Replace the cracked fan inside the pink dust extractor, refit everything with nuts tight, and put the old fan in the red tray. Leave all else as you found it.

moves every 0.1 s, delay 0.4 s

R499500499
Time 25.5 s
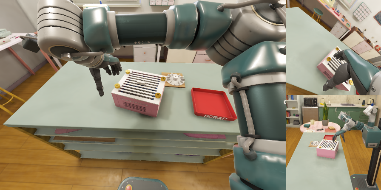C547 R466561329500600500508500600096t515488623i521606624m504606625r487607622l472604602e547514307 E505547

hold
Ri501500500r500489501l500498501
Ri502500500m501500500r500458494l502476507
Rm502500500r502437467l506446496
Rm502500500r503451448l507440468
Ri501500500r502479458l505464455
Rl501490466
Rl500501485
Rr500500498
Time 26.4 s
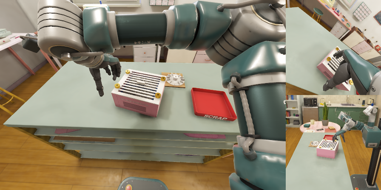C547 R465561329500600500509500600096t515488623i523606624m506606625r489542589l477548596e547514307 E505547

R500498499r500500498l500501497
R500495499r500500498e500496500
R499491499r500500498e500491500
R499486499e500487501
R499482499r500501499l501500500e500483501
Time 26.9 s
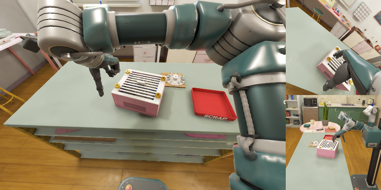C547 R466561329500600500508500600096t515488623i524605624m506606625r490539569l478539561e547514307 E505547

R500479499r500501499e500479500
R500475499e500478499
R499474499e500478499
R499477499e500480500
R499480499e500481501
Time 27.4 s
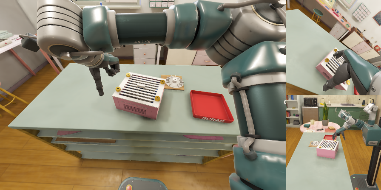C547 R466561329500600500508500600096t515488623i524605624m506606625r490540567l479539560e547515307 E505547

R499480499e500480501
R499477499e500478500
R499478498e500479500
R499480499e500480500
R499480499e500481500
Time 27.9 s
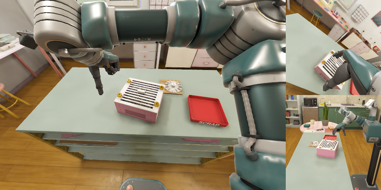C547 R466559329500600500509500600096t515488623i524605624m506606625r490540567l479539560e547513307 E505547

R500481499e500482501
R500480499e500481501
R499478499e500479500
R499478499e500479500
R499479498e500479500
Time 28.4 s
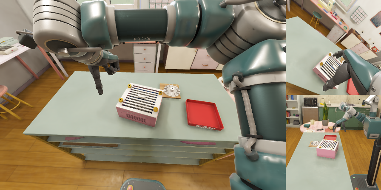C547 R466559328500600500508500600096t515488623i524605624m506606625r490540567l479539560e547513307 E505547

R499480499e500480501
R499479499e500480501
R500479499e500480501
R500478499e500479500
R499478499e500479500
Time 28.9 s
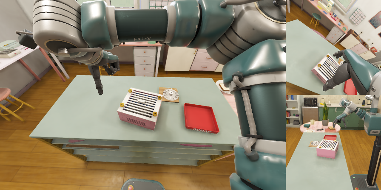C547 R466559328500600500508500600096t515488623i524605624m506606625r490540567l479539560e547514306 E505547

R499478499e500479500
R499479498e500480500
R499481498e500481500
R499481499e500482501
R499480499e500481501
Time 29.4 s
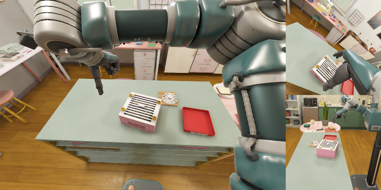C547 R466559329500600500509500600096t515488623i524605624m506606625r490540567l479539560e547514306 E505547

R499481499e500481501
R499485498e500482502
R499490499e500487501
R500495499e501495501
hold
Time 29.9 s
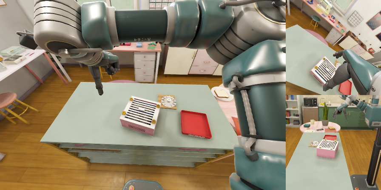C547 R465559328500600500509500600096t515488623i524605624m506606625r490540567l479539560e547514307 E505547

hold
hold
hold
E494507
E478525
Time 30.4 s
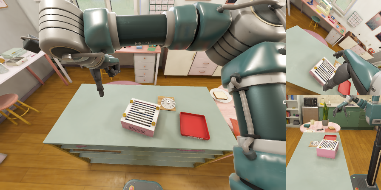C547 R466561328500600499508501600096t515488623i524605624m506606625r490540567l479539560e547514307 E505547

E462542
E460545
hold
hold
hold
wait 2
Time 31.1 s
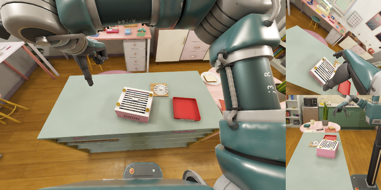C556 R453559325500600500495500600096t515488623i524605624m506606625r490540567l479539560e536512315 E497556

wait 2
B500500502
B501498512
B502495528
R499500499 B503491544
B504489557
B504488565
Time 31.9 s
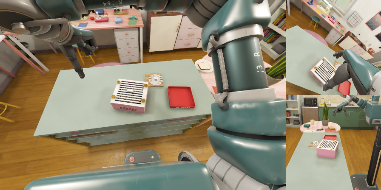C558 R450558325500600500492500600096t515488623i524605624m506606625r490540567l479539560e533511317 E495558

B505487570
B505487570
B505488566
B504490558
B503492546
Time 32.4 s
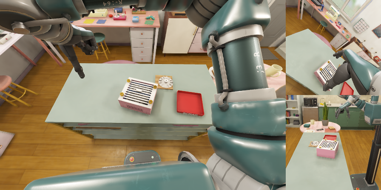C558 R450558325500600499492501600096t515488623i524605624m506606625r490540567l479539560e534511317 E495558

B502494532
B501497516
hold
hold
hold
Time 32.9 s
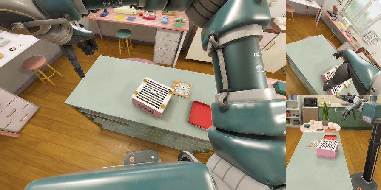C558 R450558324500600500492500600096t515488623i524605624m506606625r490540567l479539560e533511317 E495558

hold
hold
R499500498
R498502496497501502500
R497505493493501505500e506506504
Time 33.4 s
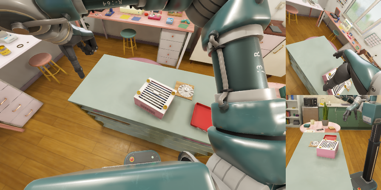C558 R450558325500600500492500600096t515488623i524605624m506606625r490540567l479539560e534511317 E495558

R496508491489502509500e510509505
R494510487484504512500e513513507
R492510484479506516500e515518508
R490508480475508518500e519521509
R490505477470510520500e522525509
R489499476465513523500e525528508
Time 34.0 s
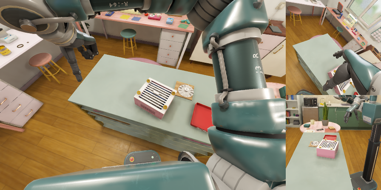C558 R448562320488598484495516599096t515488623i524605624m506606625r490540567l479539560e537515319 E495558

R489492477461517524500e528532507
R490483481456520524500e530534505
R492474488451522524500e532537503
R496467499446525524500e535541500
R502463512441527522500e537542496
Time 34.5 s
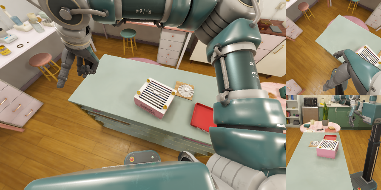C558 R442562309451569446498561579096t515488623i524605624m506606625r490540567l479539560e546525322 E495558

R510461527438528521500e538543492
R518464543435529520500e539545487
R527473557432529520500e538544483
R537487569430529519500
R548503577429529519500
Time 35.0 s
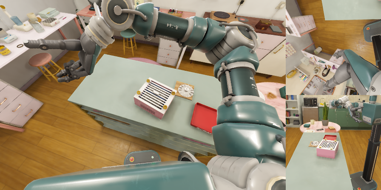C558 R439540311411474463477597489096t515488623i524605624m506606625r490540567l479539560e567547322 E495558

R557520578429529520500
R564539574430528520500
R570555565432528520500
R574567553434529520500
R575576537438530520500
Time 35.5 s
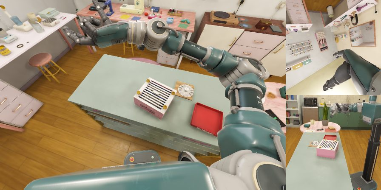C558 R459534348429457555431527432096t515488623i524605624m506606625r490540567l479539560e583564313 E495558

R574581521442531519500
R571582505446531517500
R568578492451531514500
R563571483456530512500e519500470
R557562476462529509500e515499473
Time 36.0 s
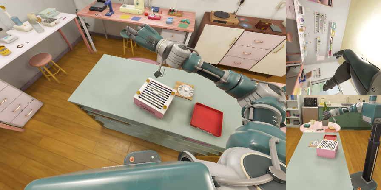C558 R503576378478546586420442511096t515488623i524605624m506606625r490540567l479539560e603576292 E495558

R551553472467527506500e513496477
R544544470472524504500e511494481
R537535471476521502500e510494484
R530527473480518501500e507494488
R523520477485514501500e506495489
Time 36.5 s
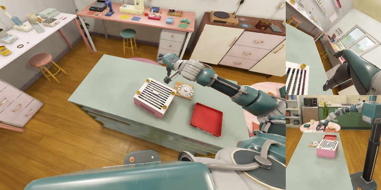C558 R534611369496591541455462581096t515488623i524605624m506606625r490540567l479539560e611577279 E495558

R517514482489510500500
R510508487493507499500
R504503493
R500501497499501500500
hold
